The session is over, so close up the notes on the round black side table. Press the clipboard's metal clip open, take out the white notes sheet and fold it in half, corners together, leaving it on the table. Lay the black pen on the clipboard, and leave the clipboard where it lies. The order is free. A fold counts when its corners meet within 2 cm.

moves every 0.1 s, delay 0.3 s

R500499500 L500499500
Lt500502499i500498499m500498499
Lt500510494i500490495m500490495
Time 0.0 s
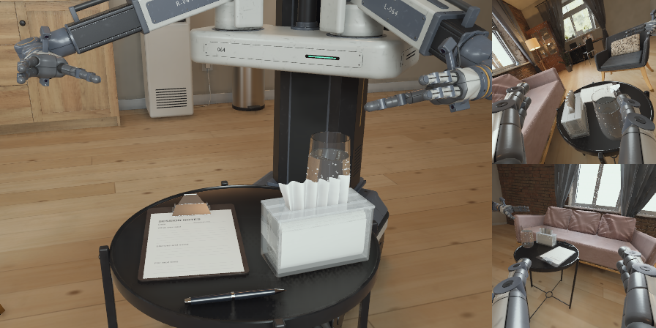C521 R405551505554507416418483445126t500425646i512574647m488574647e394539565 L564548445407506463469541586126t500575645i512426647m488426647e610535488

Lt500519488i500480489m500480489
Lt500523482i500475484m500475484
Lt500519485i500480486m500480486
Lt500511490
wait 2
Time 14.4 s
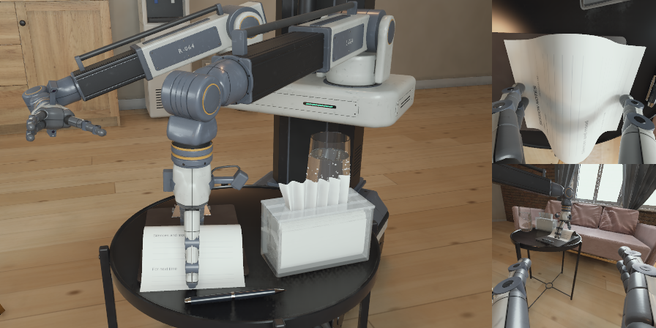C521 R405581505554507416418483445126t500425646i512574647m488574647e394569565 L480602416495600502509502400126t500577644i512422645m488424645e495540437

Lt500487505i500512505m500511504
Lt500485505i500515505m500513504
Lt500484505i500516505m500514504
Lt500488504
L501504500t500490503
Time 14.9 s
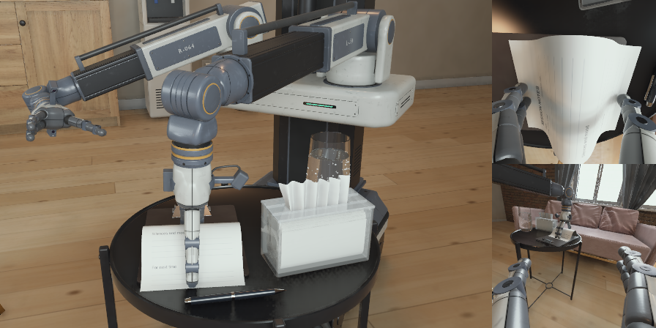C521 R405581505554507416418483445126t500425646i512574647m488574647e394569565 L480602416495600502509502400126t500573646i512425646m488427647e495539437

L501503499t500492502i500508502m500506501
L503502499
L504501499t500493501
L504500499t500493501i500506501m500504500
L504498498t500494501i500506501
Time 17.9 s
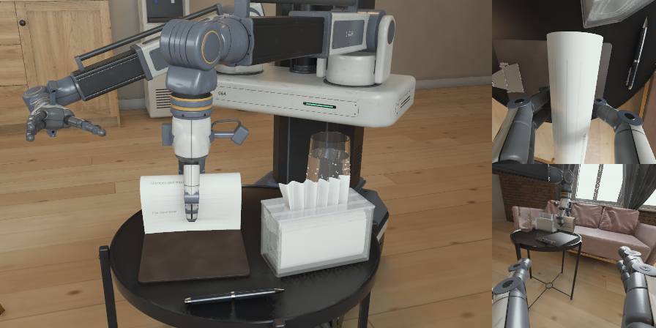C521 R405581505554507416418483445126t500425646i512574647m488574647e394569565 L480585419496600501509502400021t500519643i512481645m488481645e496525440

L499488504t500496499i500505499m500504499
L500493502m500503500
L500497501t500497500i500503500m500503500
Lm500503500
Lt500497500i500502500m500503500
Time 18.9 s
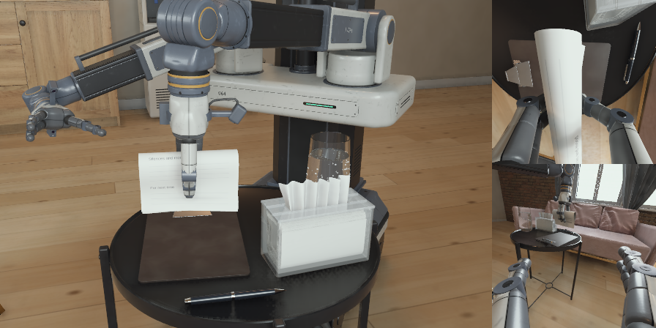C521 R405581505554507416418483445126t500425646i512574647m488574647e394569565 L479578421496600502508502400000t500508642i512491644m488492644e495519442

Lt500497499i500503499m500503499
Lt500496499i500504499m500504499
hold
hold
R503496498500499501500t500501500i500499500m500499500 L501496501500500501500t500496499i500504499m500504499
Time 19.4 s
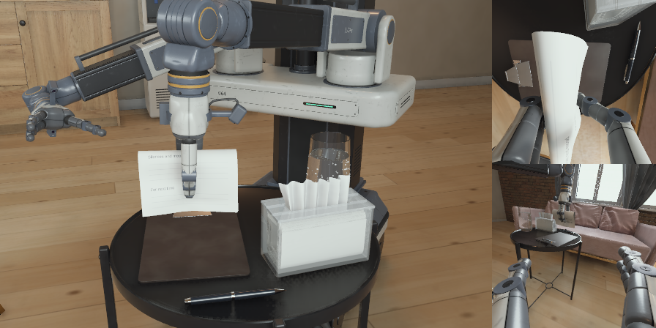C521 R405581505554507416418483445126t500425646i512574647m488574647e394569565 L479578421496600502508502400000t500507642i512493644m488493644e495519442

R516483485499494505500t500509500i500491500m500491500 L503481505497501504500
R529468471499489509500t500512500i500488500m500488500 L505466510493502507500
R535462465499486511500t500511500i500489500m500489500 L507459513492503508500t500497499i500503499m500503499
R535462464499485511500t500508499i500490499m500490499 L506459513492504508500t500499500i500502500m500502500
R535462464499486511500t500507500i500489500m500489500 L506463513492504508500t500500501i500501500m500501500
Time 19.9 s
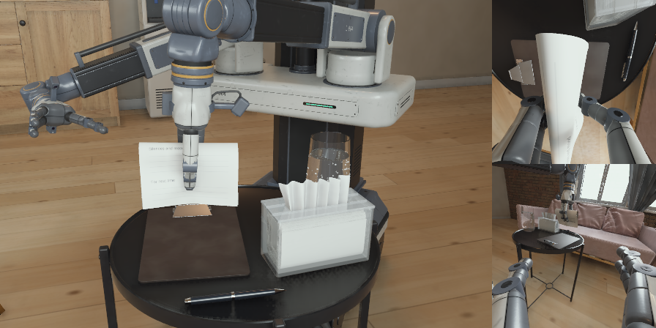C521 R411574498561511421425477439116t500433646i512566647m488566647e396561557 L480571423490599497507498400000t500507643i512494645m488494645e499513447

R536461465499486511500t500506500i500489500m500489500 L506467514491504509500t500501500
R536461465499486511500t500506500i500488500m500488500 L506470514491504510500t500501500i500500501m500501500
R535461464498486510500t500507500i500489500m500489500 L506471514491505510500t500501500m500500501
R536461464498486510500t500508500i500489500m500489500 L506473515490505510500t500501501
R536462464499486511500t500508500i500488500m500488500 L507476515490505511500i500499500m500499500
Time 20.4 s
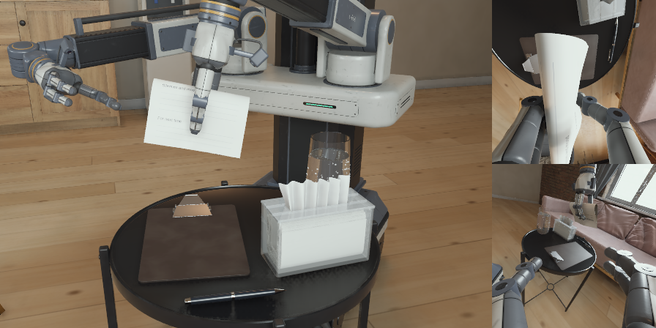C521 R430554479576525440451463421089t500444646i512550647m488550647e404537531 L483552430473595482501482402000t500508644i512493646m488494646e511500462

R536462464499486511500t500508500i500495500m500495500 L507480515489505512500
R536461464498486511500t500509500i500495500m500495500 L507484516488505512500
R536461464498486511500t500509500i500497500m500497500 L507489517488505512500
R534464467499487510500t500509500 L507492515489505512500
R521477480499493506500t500503499i500495499m500495499 L504495509493504508500
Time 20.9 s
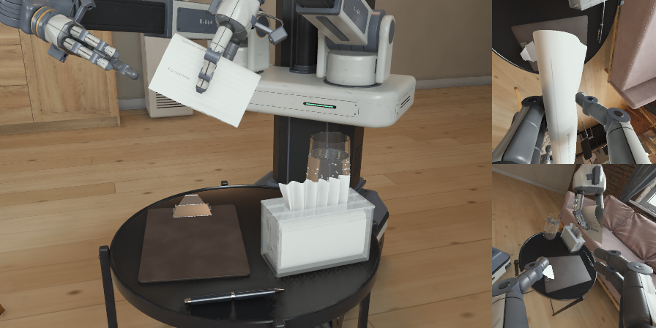C521 R448536460582540460479455413067t500454646i512537647m488537647e413518507 L485540437454583469498465406000t500509645i512492646m488493646e523497475

Rt500513498i500488498m500488498
R500499501500500499500t500503500i500498500m500498500 L500499501
Ri500502500m500502500
Rt500497501i500506501m500506501
hold
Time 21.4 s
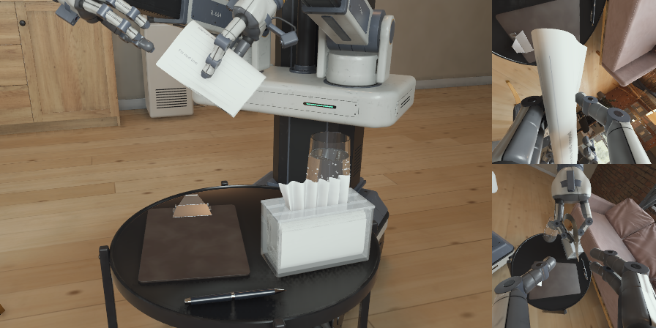C521 R459524449582549471498452412046t500467645i512529646m488529646e422500487 L487537441441572463498453412000t500509645i512492646m488493646e533502486

hold
R500498501
R499497501 L499499501
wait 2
R501499501
hold
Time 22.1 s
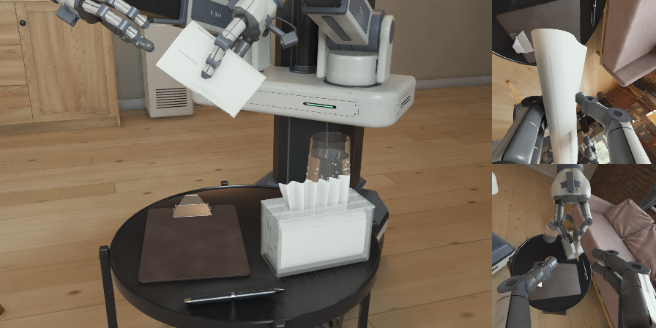C521 R459524449583548472498453412052t500465646i512534647m488534647e422500487 L487538441441572463498453412000t500509645i512492646m488493646e533502486

R505502498
R513508493
R518511490
R519511491500500501500
R518510492
R517509494
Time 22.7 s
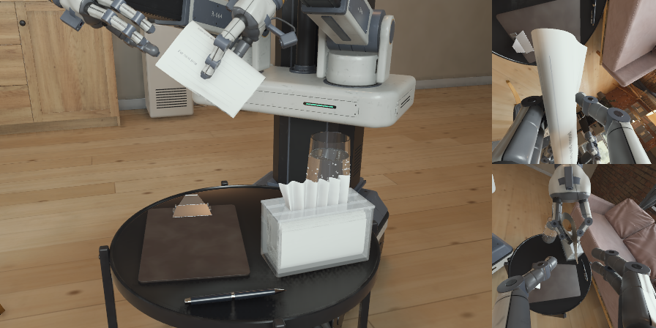C521 R463528446583548472498453412052t500465646i512534647m488534647e426503485 L487538441441572463498453412000t500509645i512492646m488493646e533502486

R516508495
R515508496
R512506497
R506502499
hold
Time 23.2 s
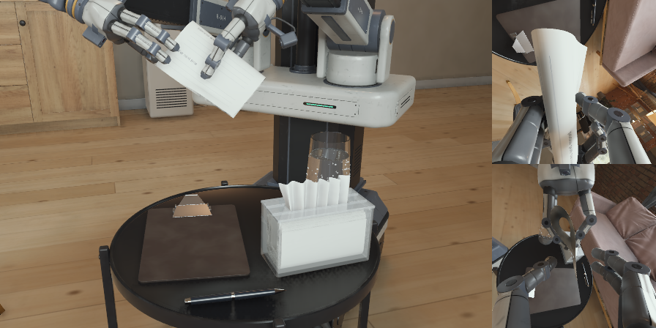C521 R472533443582549472498453412052t500465646i512534647m488534647e434508482 L487538441441572463498453412000t500509645i512492646m488493646e533502486

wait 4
R501498501
hold
hold
hold
Rt500505500i500495500m500495500
hold
Rt500505500i500495500m500495500
Rt500506500i500495500m500495500
Rt500506500i500495500m500495500
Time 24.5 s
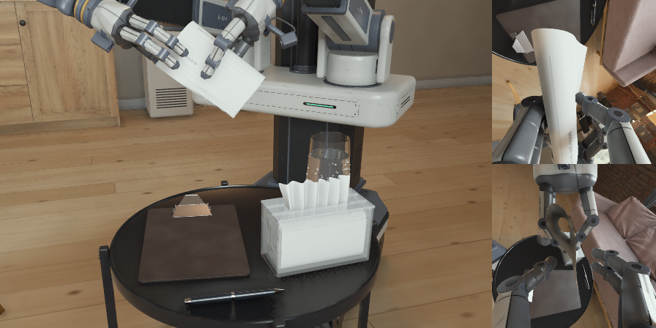C521 R474534442582549472498453412048t500467646i512532647m488532647e435508482 L487538441441572463498453412000t500509645i512492646m488493646e533502486

Rt500506500i500495500m500495500
Rt500506500i500495500m500495500
Rt500506500i500495500m500495500
Rt500506500i500495500m500495500
Rt500506500i500495500m500495500
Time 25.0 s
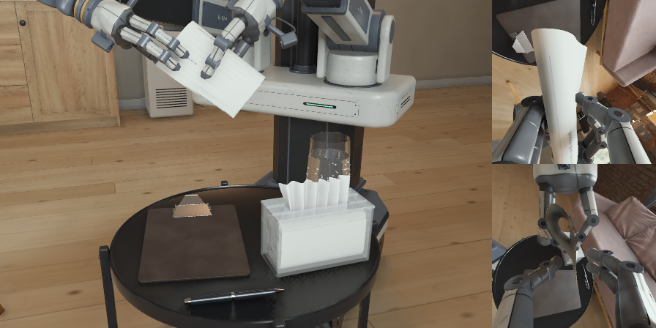C521 R474534442582549472498453412033t500476646i512525647m488525647e435508482 L487538441441572463498453412000t500509645i512492646m488493646e533502486

Rt500506500i500495500m500495500
Rt500506500i500495500m500495500
Rt500506500i500495500m500495500
Rt500506500i500495500m500495500
Rt500506500i500495500m500495500
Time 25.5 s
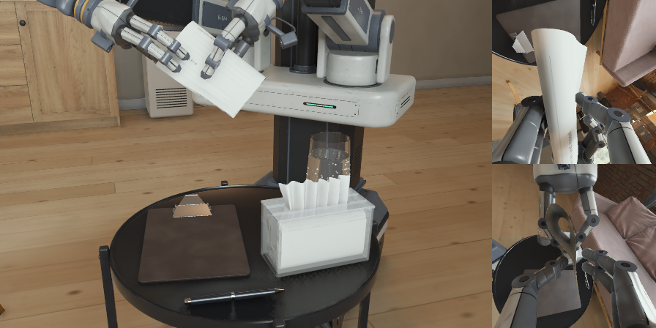C521 R474534442582549472498453412018t500484646i512519647m488519647e435508482 L487538441441572463498453412000t500509645i512492646m488493646e533502486

Rt500506500i500495500m500495500
Rt500506500i500495500m500495500
Rt500506500i500495500m500495500
Ri500494500m500494500
Ri500494500m500494500
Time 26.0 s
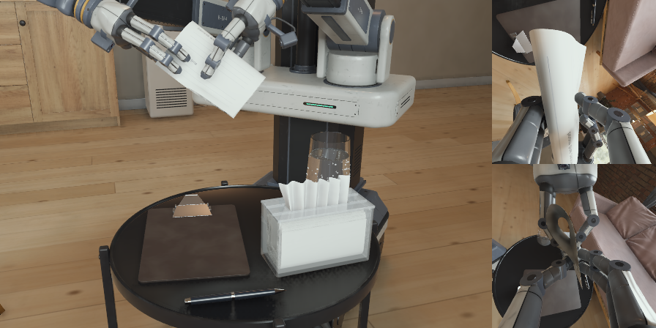C521 R474534442582549472498453412003t500492646i512512647m488512647e435508482 L487538441441572463498453412000t500509645i512492646m488493646e533502486

Rt500503499i500493499m500493499
Ri500492499m500492499
Rt500507497i500495498m500495498
Rt500510495i500493496m500493496
Rt500514493i500490495m500490495 Lt500501500
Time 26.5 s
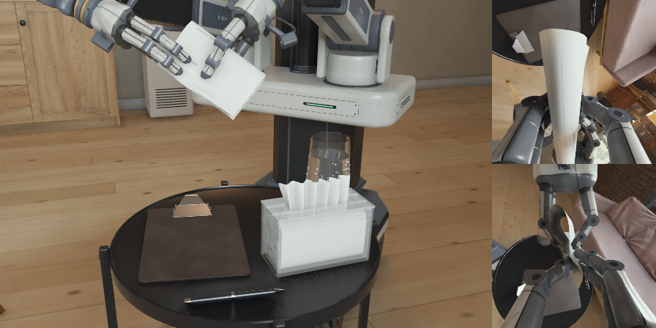C521 R474534442582549472498453412000t500495647i512507648m488507648e435508482 L487538441441572463498453412000t500509645i512492646m488493646e533502486

Lt500506501i500495501m500494501
Rm500490496 Lt500514501i500486501m500485501
Lt500518500i500481500m500481500
Li500484500m500484500
hold
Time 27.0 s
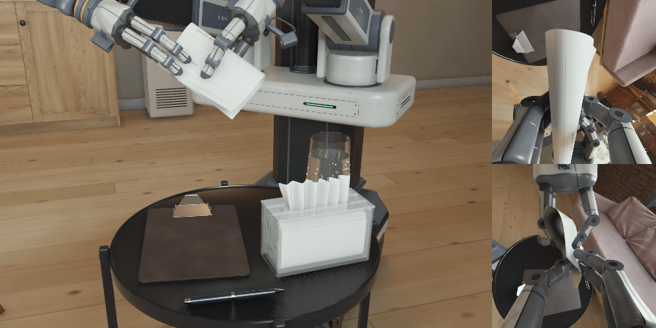C521 R474534442582549472498453412000t500495647i512507648m488506648e435508482 L487538441441572463498453412005t500512645i512490647m488490646e533502486

hold
hold
L501497502
L506492505
L510487507
L512485508
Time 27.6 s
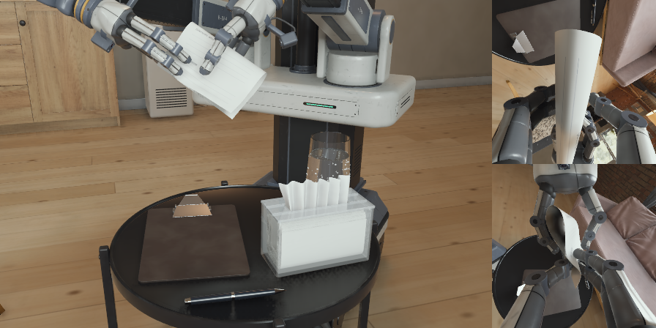C521 R474534442582549472498453412000t500495647i512507648m488507648e435508482 L487538442441572463498453412039t500529645i512472647m488472647e533502486

L512485509
L512485509
L511486508
L506491504
hold
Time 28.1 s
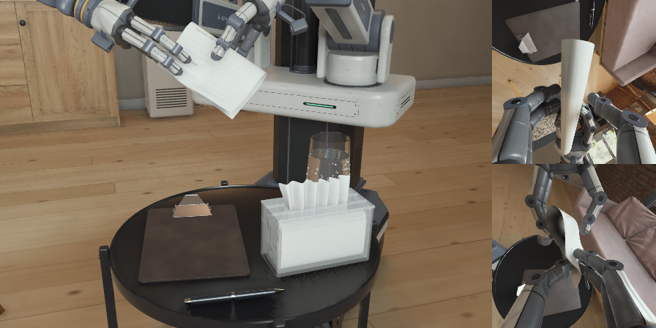C521 R474534442582549472498453412000t500495647i512507648m488507648e435508482 L493531445441572463498453412039t500529645i512472647m488472647e538497490

L500499501
hold
Lt500489501i500511500m500512500
Lt500484501i500512501m500512502
Lt500483500i500513501m500512501
Lt500488499i500513499m500513499
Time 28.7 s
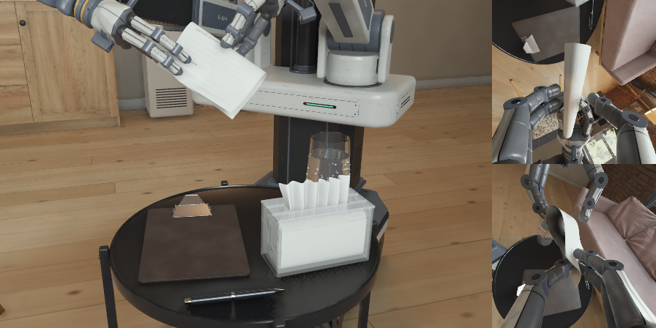C521 R474534442582549472498453412000t500495647i512507648m488507648e435508482 L495529447441572463498453412037t500527645i512474647m488474647e540495491

hold
Lt500497500
hold
hold
hold
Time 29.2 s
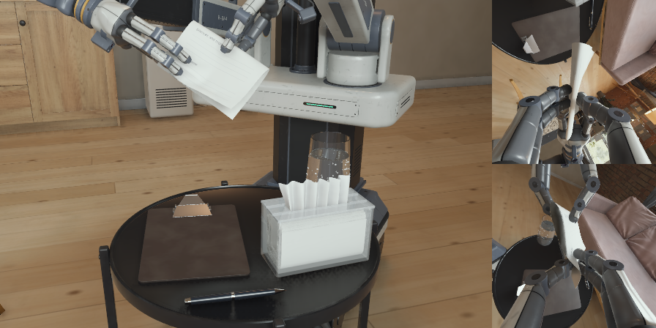C521 R474534442582549472498453412000t500495647i512507648m488507648e435508482 L495529447441572463498453412003t500510645i512490647m488490647e540495491

hold
Rt500512495i500490496m500491496
Rt500502497i500499498m500499498
Rt500486499i500512499m500512499
Rt500477499i500520499m500521499
Rt500475500i500521500m500522500
Rt500485500i500514500m500514500
Ri500506500
Rt500499500
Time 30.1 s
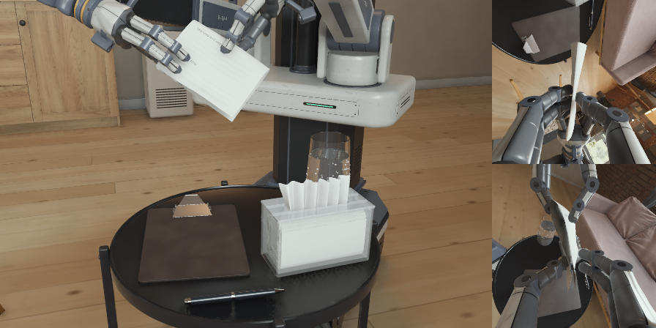C521 R474534442582549472498453412021t500481646i512519647m488519647e435508482 L495529447441572463498453412001t500509646i512491647m488492646e540495491

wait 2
R497497501
R485489505
R473482510
R467479512
R470481511
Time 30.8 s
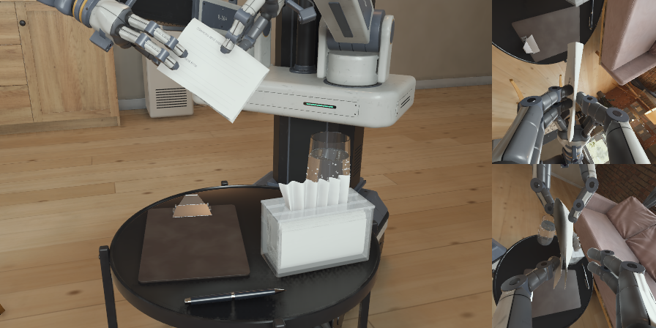C521 R472533442582549472498453412041t500470646i512528647m488528647e435508482 L495529447441572463498453412001t500509646i512491647m488492646e540495491

R483488506
hold
hold
hold
hold
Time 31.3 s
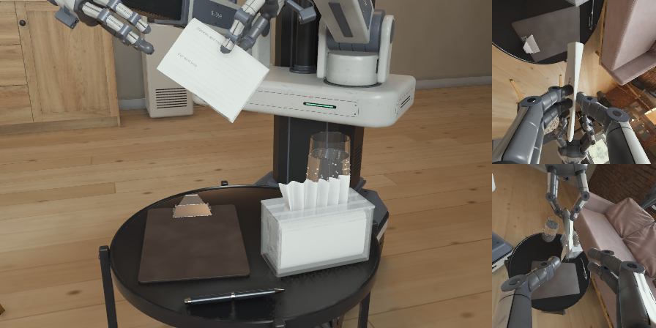C521 R459525447582549471498453412041t500470646i512528647m488528647e422501485 L495529447441572463498453412001t500509646i512491647m488492646e540495491

R493506509500503498500 L501508504504489494500
R485514517500506495500 L502518507508478488500
R481517521500507494500 L502522509508474486500
R482517519500507494500 L503523508507474486500
R482517519500507495500 L503523508506473486500
R482517519501507495500 L502522508505472486500
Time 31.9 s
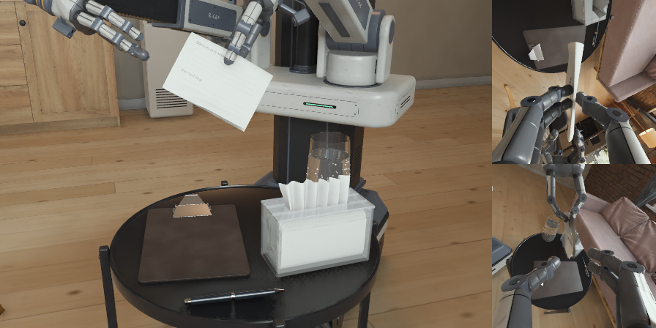C521 R455530451583545467491453412041t500470646i512528647m488528647e420505491 L496534448458581458512459410001t500509646i512491647m488492646e534495493

R483517520501507495500 L502522508503472486500
R483517519500507495500 L502523508502473486500
R483517519500506495500 L503524508500473486500
R483516519501506494500 L503524507498473486500
R483516519501507494500 L502525507496473486500
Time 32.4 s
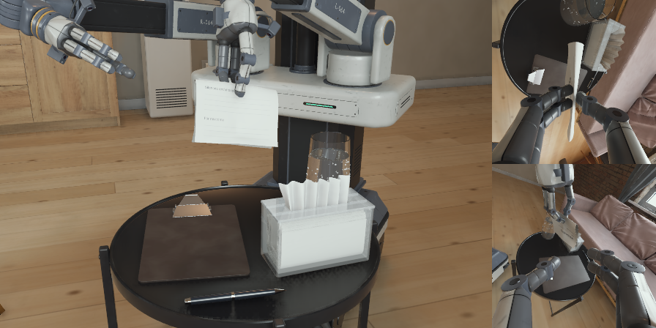C521 R445539462582537456474455415041t500470646i512528647m488528647e413518506 L498548452504590456546459421001t500509646i512491647m488492646e514500497

R482517519501507495500 L502526507494474486500
R482517519500507495500 L503529507494476486500
R483517519500507495500 L503532506494479488500
R484517520501507495500 L503535504495484491500
R483517520501507495500 L504536502497490494500
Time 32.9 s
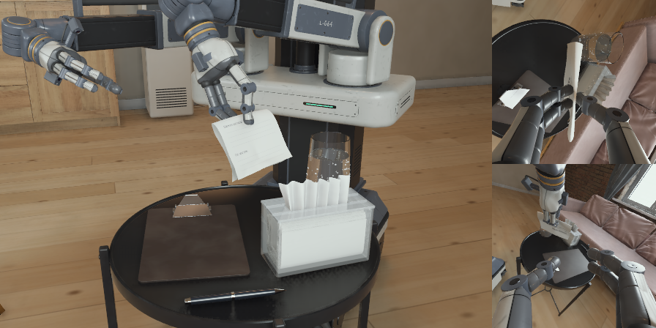C521 R435549472579529446459460418041t500470646i512528647m488528647e407531521 L501562456548579463564439453001t500509646i512491647m488492646e492515496

R483516519500507495500 L505536500498495496500
R483516518500506495500 L505534499
R483517519501506494500 L504530499
R483517519501507494500 L503525499501500501500
R483516519501507495500 L500521500
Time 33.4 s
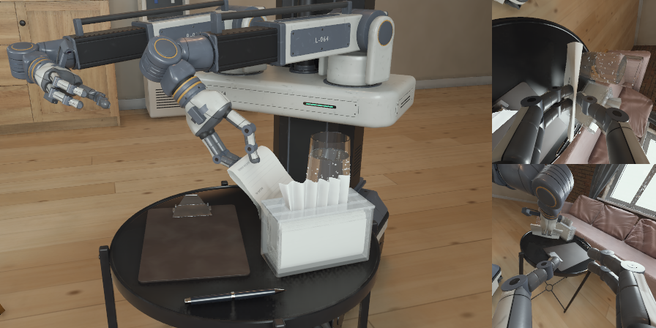C521 R425560483573520435443465426041t500470646i512528647m488528647e401545537 L503584458566569470563427473001t500509646i512491647m488492646e482540492

R483517519500507495500 L498519501
R483517519500507495500 L497517502
R485515517501506495500 L497515502
R491509511501504497500 L497508502
L499502501
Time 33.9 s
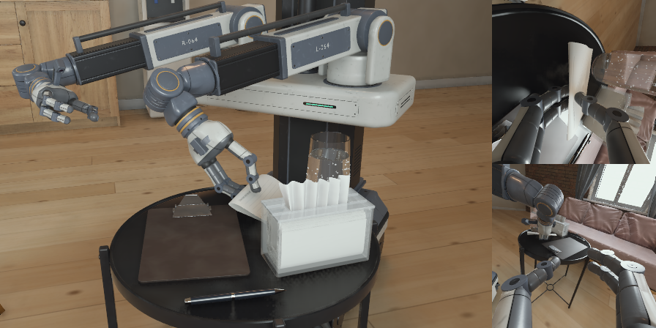C521 R416569492566514426431472433041t500470646i512528647m488528647e398554548 L503596457566569471563428472001t500509646i512491647m488492646e482548492

hold
hold
hold
hold
L501499500
R501499500
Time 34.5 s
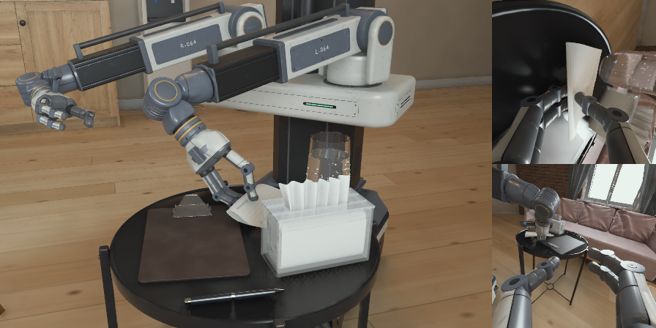C521 R413573496563512423427475436041t500470646i512528647m488528647e396559554 L502599458566569471564428472001t500509646i512491647m488492646e481552492

hold
L501498500
R501498500
hold
L501498500t500505500i500495500m500495500
L505494499t500514500i500487500m500487500
L508490497t500521500i500479500m500479500
L509488496t500526500i500474500m500474500
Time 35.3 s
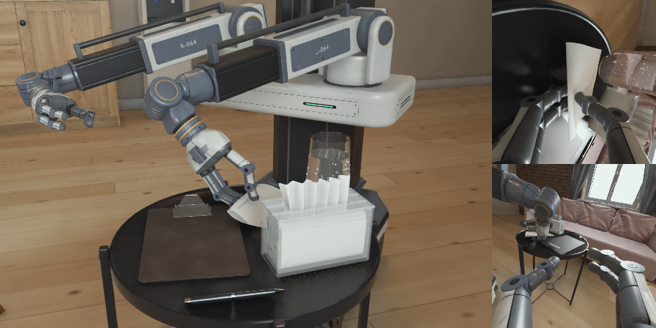C521 R413572496563512423427475436041t500470646i512528647m488528647e397559554 L503599458566569471564428472002t500510646i512491646m488491646e482552492

L508489497
L502491500
L494493503
L485494507
L481491509
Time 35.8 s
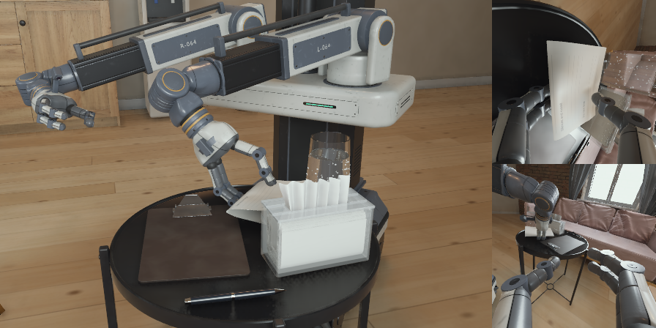C521 R413572496563512423427475436041t500470646i512528647m488528647e397559554 L506594456566570471564428472055t500537646i512465647m488465647e485548491

L484483507
L491478504
L497485503
L500494501
hold
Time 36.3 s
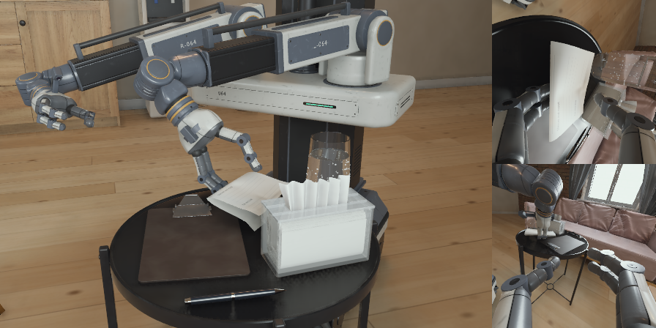C521 R413572496563512423427475436041t500470646i512528647m488528647e397559554 L498588459566569471564428472060t500539646i512462646m488462646e478544493

hold
hold
hold
hold
hold
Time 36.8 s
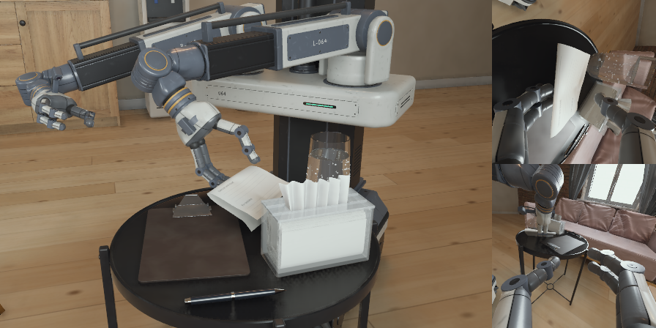C521 R413572496563512423427475436041t500470646i512528647m488528647e397559554 L498586460566570471564428472060t500539646i512462646m488462646e478541493

L504499499
L508499497
L512498495
L513498495
L513499495
L511499496
L508499497
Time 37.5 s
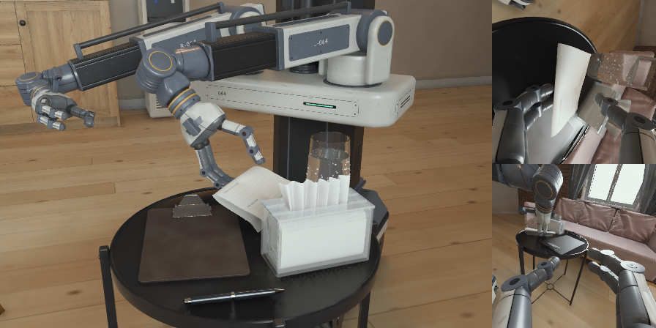C521 R413572496563512423427475436041t500470646i512528647m488528647e397559554 L502586458566570471564428472060t500539646i512462646m488462646e482541492

L502499500
L485500507
L471500513
L478500510
L492499504
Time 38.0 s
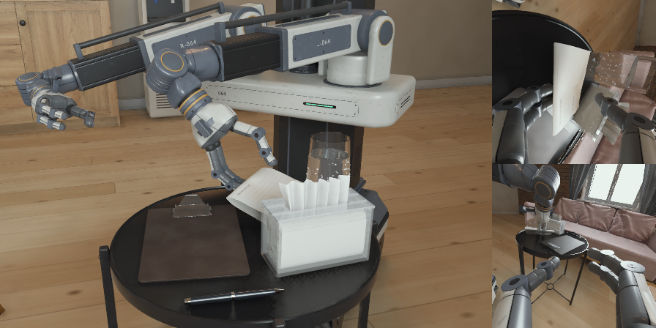C521 R413572496563512423427475436041t500470646i512528647m488528647e397559554 L505586457566570471564428472060t500539646i512462646m488462646e484541491

L500499501
hold
hold
hold
hold
